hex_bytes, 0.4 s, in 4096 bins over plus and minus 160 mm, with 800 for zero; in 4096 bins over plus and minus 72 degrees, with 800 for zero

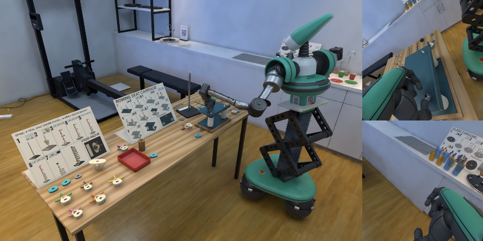R 884 771 2270, -32 94 13, 36 -1 93, 34, tips 16 13 110, 15 80 110, 6 44 74, -10 40 66, -21 39 60. L 207 803 1540, 0 100 -1, -44 0 -90, 11, tips 17 -28 106, 17 -66 108, 6 -43 74, -10 -40 66, -22 -39 59. Base. Camera 940, 0 49 87, 100 -1 0

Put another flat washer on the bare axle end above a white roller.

800800800800800800A5480080080080080080080080080080080080080080080071165D6188057FD778DF4800800800800800800800800800800800800800800800800800800
